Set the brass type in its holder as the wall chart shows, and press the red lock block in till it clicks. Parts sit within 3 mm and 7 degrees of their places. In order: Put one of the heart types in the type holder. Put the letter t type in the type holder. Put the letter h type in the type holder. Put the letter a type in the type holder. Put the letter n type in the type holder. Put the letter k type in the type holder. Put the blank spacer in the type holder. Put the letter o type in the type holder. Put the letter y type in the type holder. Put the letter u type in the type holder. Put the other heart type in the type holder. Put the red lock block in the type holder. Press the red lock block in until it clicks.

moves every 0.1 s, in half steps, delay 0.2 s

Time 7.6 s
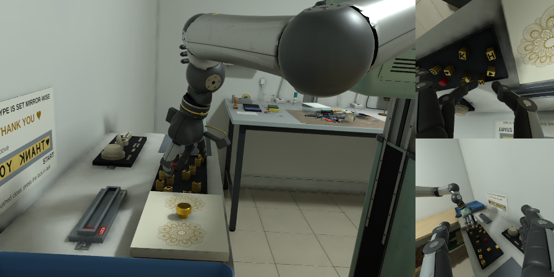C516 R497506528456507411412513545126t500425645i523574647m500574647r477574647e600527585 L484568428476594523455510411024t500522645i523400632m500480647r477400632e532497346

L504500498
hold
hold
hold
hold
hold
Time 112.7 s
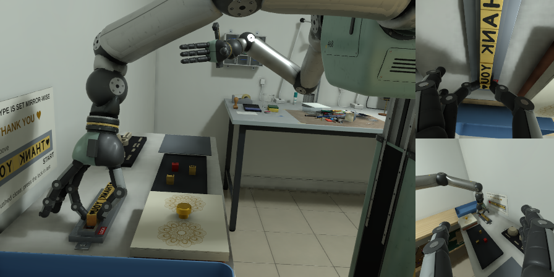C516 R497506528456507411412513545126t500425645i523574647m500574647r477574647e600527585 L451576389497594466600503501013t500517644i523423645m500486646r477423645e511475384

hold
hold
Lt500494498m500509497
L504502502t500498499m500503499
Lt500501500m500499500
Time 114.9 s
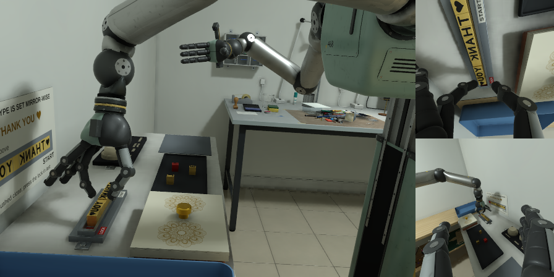C516 R497506528456507411412513545126t500425645i523574647m500574647r477574647e600528585 L455568399497597474594493465024t500522645i523400631m500480647r477399631e511466382

L529500563518576482500r500499499
L531500565519578486500
L531498565519578490500
L529498565519578492500
L529498565519580494500e499488512
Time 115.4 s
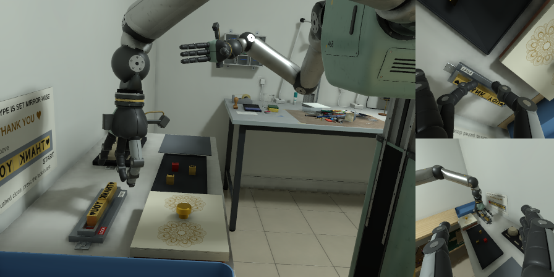C516 R497506528456507411412513545126t500425645i523574647m500574647r477574647e600528585 L462568419500600491544492411024t500522645i523397629m500480647r477398629e512461382

L529500565520580496500e499486514
L531500565522578498500e499490512
L531498565522578502500
L531498565523578506500
L531500565523578508500
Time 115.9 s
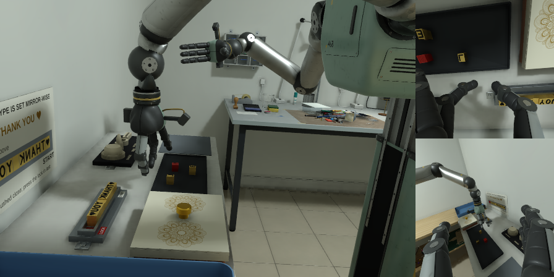C516 R497506529456507411412513545126t500425645i523574647m500574647r477574647e600528585 L470568438503600508470509405024t500522645i523397629m500480647r477397629e512458384

L529502565523578510500
L529504565522578514500e498496518
L529506563522576516500e495512515
L526506558522566516500
L523510548520554514500
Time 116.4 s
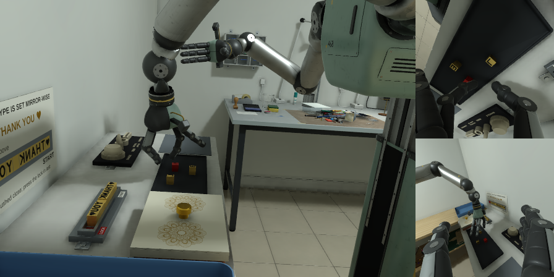C516 R497506528456507411412513545126t500425645i523574647m500574647r477574647e600527585 L477569457506597525413517454024t500522645i523397629m500480647r477397629e511458387

L515510531513536511500
L508508515507520507500
L504506504
L504506500
hold
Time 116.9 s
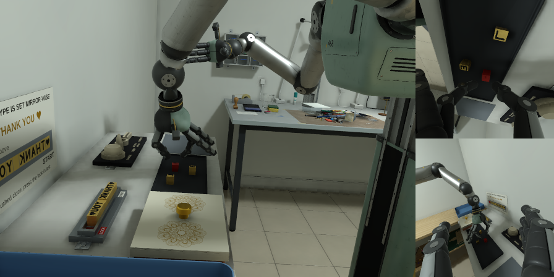C516 R497506528456507411412513545126t500425645i523574647m500574647r477574647e600527585 L481571467507594534401510491024t500522645i523397629m500480647r477397629e511461389

hold
hold
L502500498
hold
hold
hold
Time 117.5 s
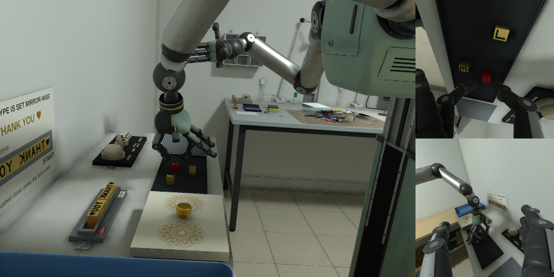C516 R497506528456507411412513545126t500425645i523574647m500574647r477574647e600527585 L481572467507594534401510491024t500522645i523397629m500480647r477397629e511461389

L500504500
L500512502502500500500
L500518504
L501520506
L501516506
L502512504t500499500m500502500
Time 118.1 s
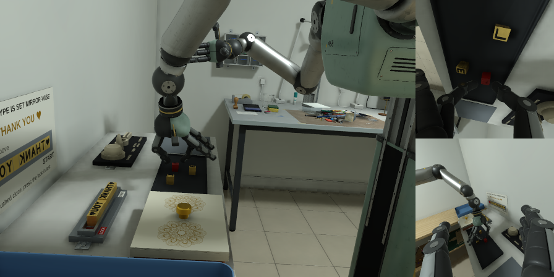C516 R497506528456507411412513545126t500425645i523574647m500574647r477574647e600527585 L481576468507594534401511491024t500522645i523397629m500480647r477397629e510464391

L502506500t500496500m500505500
L502504498m500505500
Lt500496500m500505500
Lt500496500m500505500
L502498500t500496500m500501500
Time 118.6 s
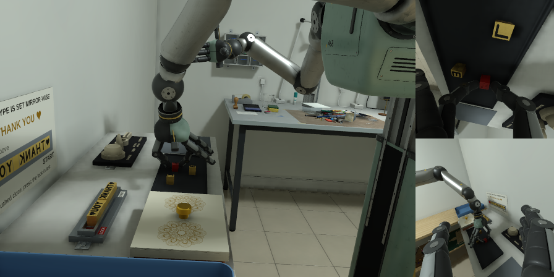C516 R497506528456507411412513545126t500425645i523574647m500574647r477574647e600527585 L481578469507594534401511491017t500519645i523397629m500484647r477397629e510466392

Lt500498499m500505498r500501501
Lt500496498i500503502m500510496r500504503
L502490498t500493497i500506505m500515494r500506505
L502482498i500506505m500513495r500506505
L502472498t500492497i500506505m500513495r500506505
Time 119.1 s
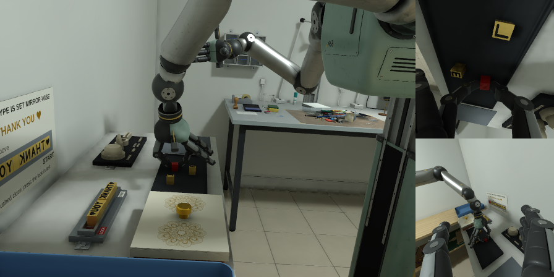C516 R497506528456507411412513545126t500425645i523574647m500574647r477574647e600527585 L481578469507594534401511491014t500517645i523400631m500486646r477400631e510466391

L502462496500498500500i500506505r500506505
L499458488498490498500i500507505r500507505
L496460478493480495500i500506504r500507504
L488468461487462489500r500507504
L480478444482442486500i500504503r500507504e505486485
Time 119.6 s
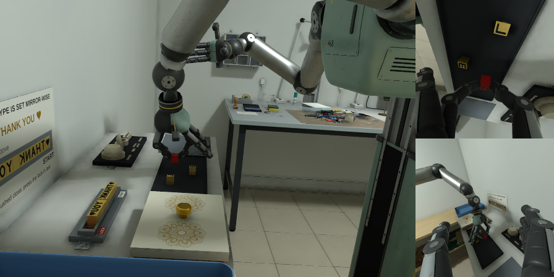C516 R497506528456507411412513545126t500425645i523574647m500574647r477574647e600527585 L480570467506594534402512485013t500517645i523409638m500486646r477409638e511460388

L475488430480430486500i500504503r500507504e504492483
L474494426478426486500i500503502r500507504e503500486
L474498424479424488500i500499499e502504484
L476500424479420490500e501508488
L476498426479420494500e501508488
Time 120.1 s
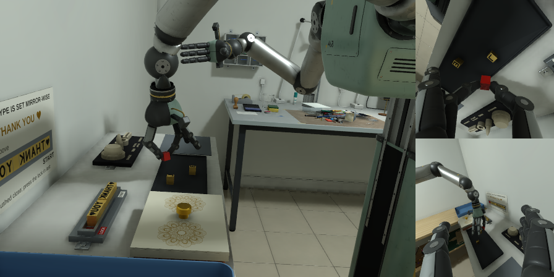C516 R497506528456507411412513545126t500425645i523574647m500574647r477574647e600528585 L474566450503598520430516430013t500517645i523415642m500486646r477419644e512458383

L474498426480422498500e501508490
L474498424482420500500e501510490
L474498424482420502500e501510490
L474498426482422504500e500510496
L474498426483420508500e500510496
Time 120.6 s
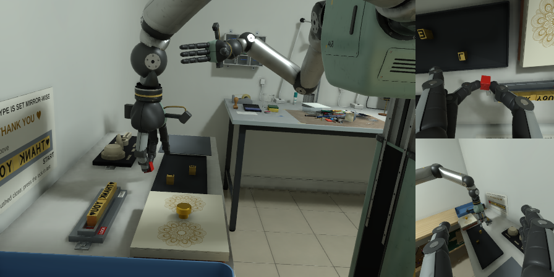C516 R497506528456507411412513545126t500425645i523574647m500574647r477574647e600528585 L467566431499600504492504400013t500517645i523416643m500486646r477421645e513460379

L474498424485420512500
L474498424485420514500
L474500424486420516500
L474500426486422518500
L476502426486424522500
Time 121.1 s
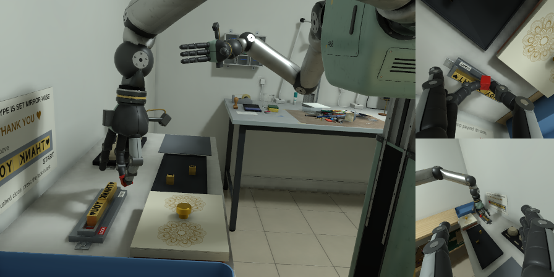C516 R497506528456507411412513545126t500425645i523574647m500574647r477574647e600528585 L459566408495599485569493428013t500517645i523416643m500486646r477421645e513464376

L476506426486424524500e497508508
L479508434488432523500e497498512
L480506446492444523500
L488508463493464515500
L496510480497482506500
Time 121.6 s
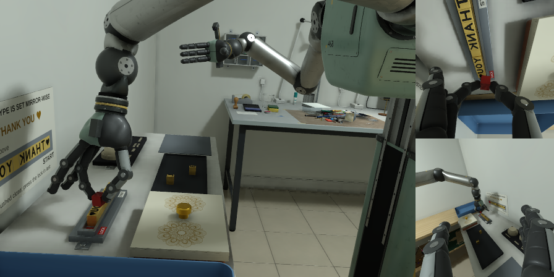C516 R497506528456507411412513545126t500425645i523574647m500574647r477574647e600528585 L452567389492595469599505489013t500517645i523416643m500486646r477421645e513466376

L499506494498494504500
L502504498
hold
hold
L502500500
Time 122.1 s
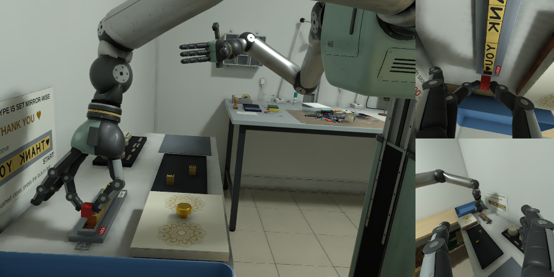C516 R497506528456507411412513545126t500425645i523574647m500574647r477574647e600528585 L451570385491594466599511503013t500517645i523416643m500486646r477421645e513469376

hold
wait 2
L504510500496500498500
L502520502492500497500
L502520504489502495500
L500512504489502493500
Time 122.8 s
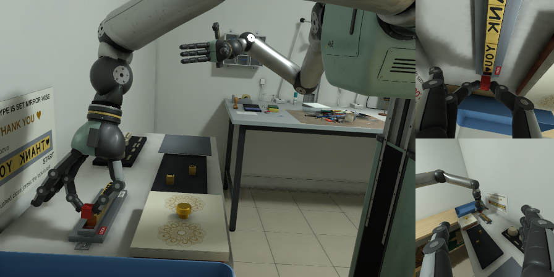C516 R497506528456507411412513545126t500425645i523574647m500574647r477574647e600528585 L451571385492593464600510502013t500517645i523416643m500486646r477421645e512471380

L502510502491502495500
L502508500
L504510496
L504510498
L502508498
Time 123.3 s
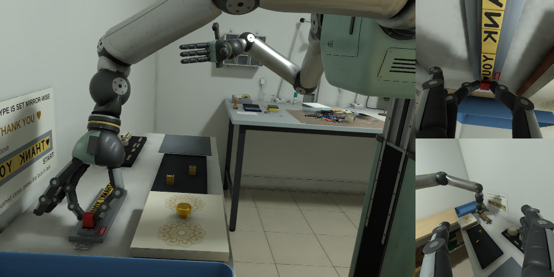C516 R497506529456507411412513545126t500425645i523574647m500574647r477574647e600528585 L451575386495590458600506500013t500517645i523416643m500486646r477421645e510475386

L502504500
L502504500
L502504498500500500500
hold
L502506500t500491497m500511496r500501500
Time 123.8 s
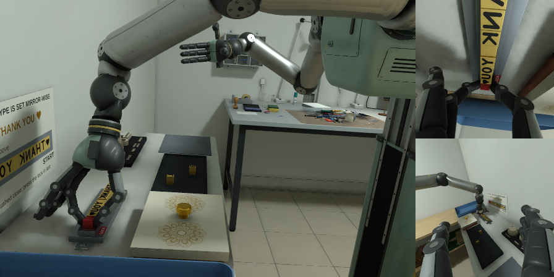C516 R497506528456507411412513545126t500425645i523574647m500574647r477574647e600528585 L451577386495590457600506500013t500517645i523416643m500487646r477421645e510476387

hold
hold
Lt500496498i500497499m500506498
Lt500501500i500499500m500501500r500499500
Lm500499500
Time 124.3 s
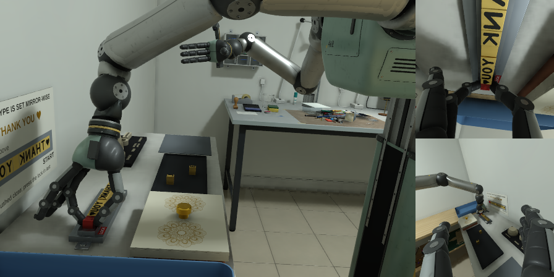C516 R497506528456507411412513545126t500425645i523574647m500574647r477574647e600528585 L451577386495590457600506500013t500518645i523416643m500487646r477422645e510476387

Li500502501
L504504500t500500499m500498501
Lt500501500i500501501m500497501r500499499
L504500500t500503500i500496498m500493501r500496498
L504494500t500503500m500492501
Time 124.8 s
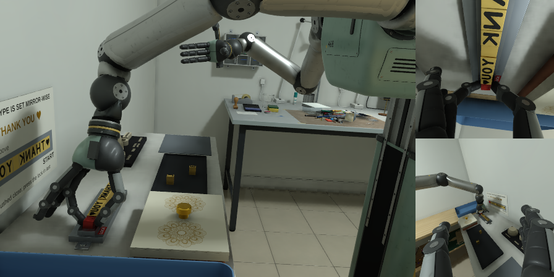C516 R497506528456507411412513545126t500425645i523574647m500574647r477574647e600528585 L451577386495590457600506500016t500520645i523417643m500487645r477421645e510476387

L502486498504500500500t500502500m500492501
L502478496508500499500t500501500i500493495m500497501r500492495
L503480494516500498500t500496500i500484488m500503500r500480486
L503484492530498497500m500504500
L503490490540498494500t500495500m500505500e516486436
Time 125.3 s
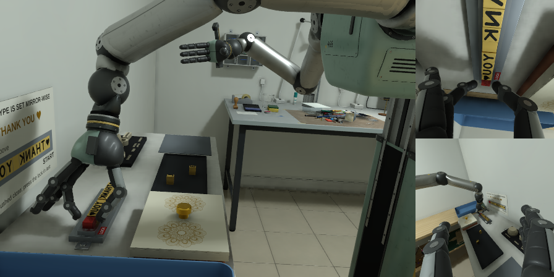C516 R497506529456507411412513545126t500425645i523574647m500574647r477574647e600528585 L451574386495592461600505500026t500522645i523411640m500479646r477414641e511474385

L503494490542498494500t500495500m500504500
L501498494538498496500t500495500m500504500
L502498496530498497500t500495500m500505500
L504498496520500498500t500495500
L504500496t500495500m500504500
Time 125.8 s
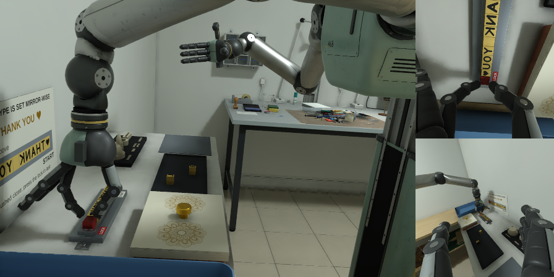C516 R497506528456507411412513545126t500425645i523574647m500574647r477574647e600528585 L451572385500600496600500503011t500515645i523399631m500486646r477398630e516472366

Lt500495500m500505500
L502500500t500495500
L502502500t500495500m500505500
Lt500496500m500505500
L502504498t500494498i500499499m500509496r500501501
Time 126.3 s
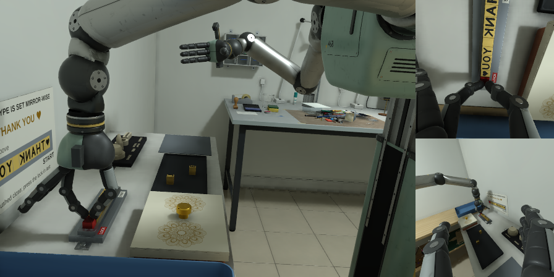C516 R497506528456507411412513545126t500425645i523574647m500574647r477574647e600528585 L451573384500600500600500503000t500508645i523399631m500492647r477398630e517472365

L502506498t500492496i500504503m500513494r500506505
L504512498t500494497i500506505m500509496
L504518498t500493497i500503503m500509496r500506505
L504526498t500492497i500499499m500510496r500505504
L504532498t500491496m500511495
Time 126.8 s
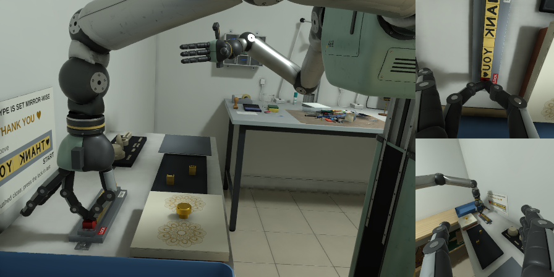C516 R498506529456507411412513545126t500425645i523574647m500574647r477574647e600528585 L451574384499600500600501503000t500508645i523405636m500495645r477403634e516473365

L504536498t500490496i500499499m500512495r500502501
L504540498t500489496i500502501m500513495
L504542498t500488495i500503502m500515494r500501501
Li500504503m500516493r500502502
Lt500487494i500504503m500517492r500503502
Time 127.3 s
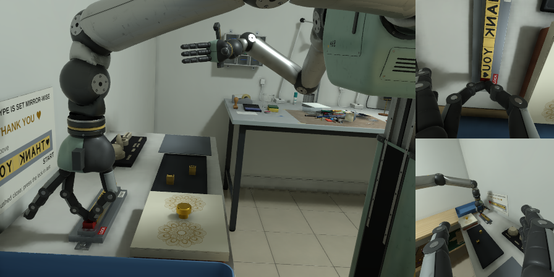C516 R498506529456507411412513545126t500425645i523574647m500574647r477574647e600527585 L451574384499600500600501503000t500508644i523406636m500495645r477407637e516474366

Lt500486494i500504502m500518492r500499499
Lt500485494m500519491
L504534498t500484493i500503502m500520490r500502501
L504520498t500485494i500506503m500519491r500505503
L504510498t500488495i500507504m500514494r500507504
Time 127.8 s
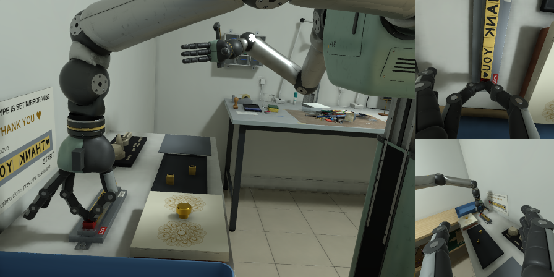C516 R498506529456507411412513545126t500425645i523574647m500574647r477574647e600528585 L451574384499600500600501503000t500508644i523411639m500496644r477407637e516474366

L504500498t500490497i500507504m500511496r500507504
L504494498t500492497i500502501m500508497r500503502
L502490498t500501499i500492495m500499499r500494496
L504490498500500504500t500511500i500486492m500488501r500487491
L506494499501500508500t500514500i500486491m500485501r500486490
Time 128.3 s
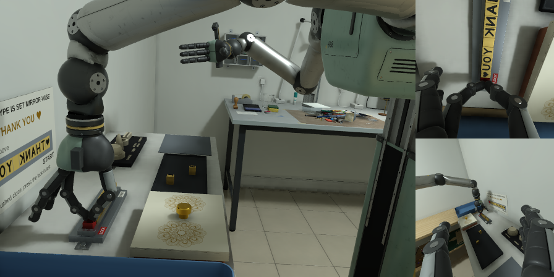C516 R497506528456507411412513545126t500425645i523574647m500574647r477574647e600528585 L451573384500600500600500503000t500508645i523416642m500494646r477414641e516473365

L506500499501500510500i500488491r500489492
L504500500501500510500i500495495r500493494
L502500500499500510500i500496497r500497497
L502500500499500508500e505494489
L504502500
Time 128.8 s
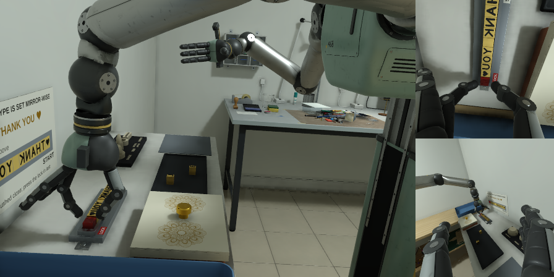C516 R497506528456507411412513545126t500425645i523574647m500574647r477574647e600528585 L451573384492600500600508503024t500521645i523403634m500480647r477398630e520472358

L504506498500500502500i500496496
L504512498i500496496
L502514500
L502514500i500498498
L502510500
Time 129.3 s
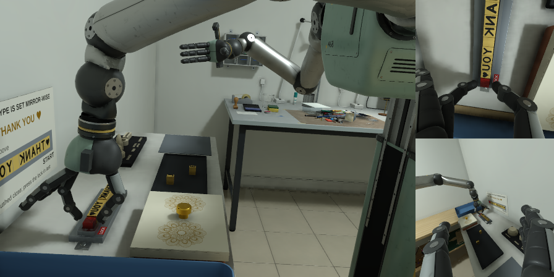C516 R497506528456507411412513545126t500425645i523574647m500574647r477574647e600528585 L451575384490599499599510503025t500522645i523401633m500479647r477398629e520472357

L502506498
Li500495495
hold
Lt500499500m500502500
Lt500496500m500505500
Lm500505500
Lt500496500m500505500
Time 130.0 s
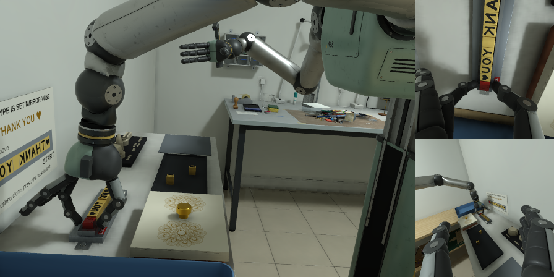C516 R497506528456507411412513545126t500425645i523574647m500574647r477574647e600528585 L451577384490599499599510503024t500522645i523402633m500480647r477398629e520473358

Lt500501500m500505500
Lt500498500i500496496m500504499r500501501
L502500500i500497498r500502502
Li500498499r500503503
Li500499499r500504503
Lt500499499r500505504
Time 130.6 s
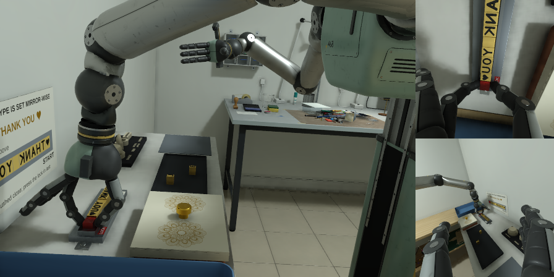C516 R497506528456507411412513545126t500425645i523574647m500574647r477574647e600528585 L451577384490599499599510503017t500519645i523401633m500484647r477399630e520473358

L502498500
L502496500
L502494500
L504492498t500498500i500498498m500504499r500501501
L504490498
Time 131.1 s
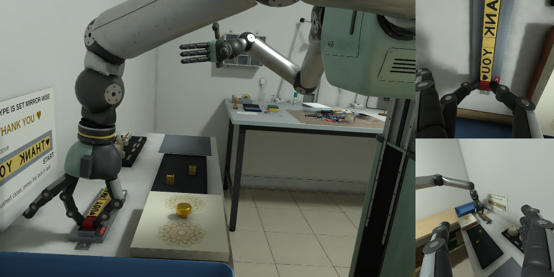C516 R497506528456507411412513545126t500425645i523574647m500574647r477574647e600528585 L451576384490599499599510503016t500518644i523403634m500484647r477404634e520473358

Li500498498
L502496500m500504498
L502496500
hold
hold
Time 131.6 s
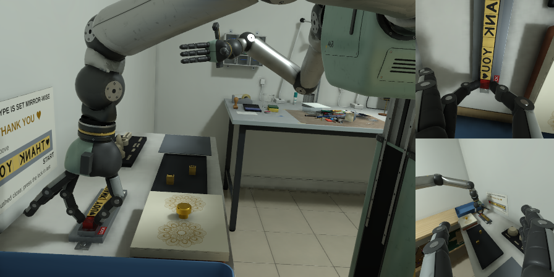C516 R497506528456507411412513545126t500425645i523574647m500574647r477574647e600528585 L451575384490599499599510503015t500517645i523406636m500485647r477405635e520473357

hold
Li500498498m500501500
Lt500501500i500499500m500499500
hold
Lm500499500
Lt500502500i500500501m500499500
Lt500502500i500502502m500498500
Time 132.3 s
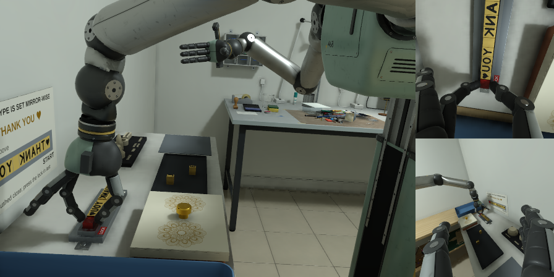C516 R497506528456507411412513545126t500425645i523574647m500574647r477574647e600528585 L451575384490599499599510503016t500518645i523406636m500484646r477405635e520473357

Li500502501
Li500498498m500498500r500498499
L502496498t500502500i500493495m500497500r500496497
L502492498t500502500i500492493m500497500r500495496
L502480498t500502500i500493495r500496496
